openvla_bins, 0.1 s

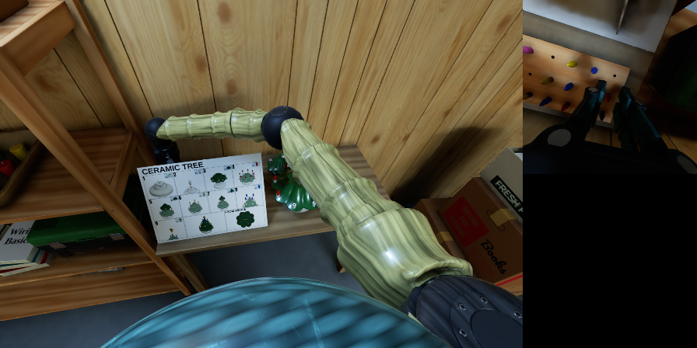R -371 -9 1019, 0 65 76, -99 12 -11, 24. Base. Head -19 49. Camera 847, 0 -65 -76

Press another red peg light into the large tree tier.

128 131 131 128 128 128 55 128 128 128 128 128
